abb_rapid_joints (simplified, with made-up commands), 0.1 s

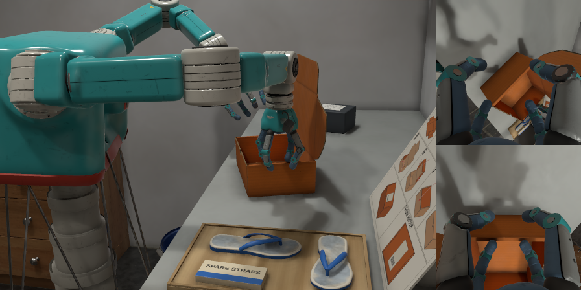R joints 91 40 -78 86 93 -84 -73, 510 -112 93, 0 1 -100, -74 67 1, 55, tips 0 -34 123, 34 0 123, 0 34 123, -34 0 123. L joints 105 81 -107 127 74 -35 -88, 480 227 140, 46 -36 -81, 88 32 36, 80, tips 0 46 123, 47 0 123, 0 -47 123, -46 0 123. Torso joints 309. Base. Camera 353 -1105 447, 2 96 -30, 100 -3 -4
T_ROB_R: MoveAbsJ [90.9,39.6,-78.2,86.2,93.2,-83.9,-73.3], v10, fine, tool0;
T_ROB_R: g_MoveTo 54.7;
T_ROB_R: Set_thumb [0.0,-34.1,123.2];
T_ROB_R: Set_index [33.8,0.0,123.1];
T_ROB_R: Set_middle [0.0,34.0,123.3];
T_ROB_R: Set_ring [-33.9,0.0,123.1];
T_ROB_L: MoveAbsJ [105.3,81.2,-106.5,126.6,73.7,-35.3,-88.3], v10, fine, tool0;
T_ROB_L: g_MoveTo 79.6;
T_ROB_L: Set_thumb [0.0,46.5,122.8];
T_ROB_L: Set_index [46.7,0.0,122.9];
T_ROB_L: Set_middle [0.0,-46.6,123.1];
T_ROB_L: Set_ring [-46.4,0.0,122.9];
Set_torso [309.1];
Set_base [0.0,0.0,0.0];

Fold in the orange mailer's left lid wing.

T_ROB_R: MoveAbsJ [90.5,38.9,-79.1,85.7,92.4,-83.7,-73.3], v60, fine, tool0;
T_ROB_R: g_MoveTo 55.6;
T_ROB_R: Set_thumb [0.0,-34.3,123.3];
T_ROB_R: Set_index [33.9,0.0,123.1];
T_ROB_R: Set_middle [0.0,34.0,124.3];
T_ROB_R: Set_ring [-36.6,0.0,123.7];
T_ROB_L: MoveAbsJ [102.4,85.5,-107.5,122.8,78.5,-22.9,-106.5], v200, fine, tool0;
T_ROB_L: g_MoveTo 80.0;
T_ROB_L: Set_thumb [0.0,46.6,122.8];
T_ROB_L: Set_index [46.7,0.0,123.7];
T_ROB_L: Set_middle [0.0,-47.4,123.0];
T_ROB_L: Set_ring [-46.5,0.0,122.8];
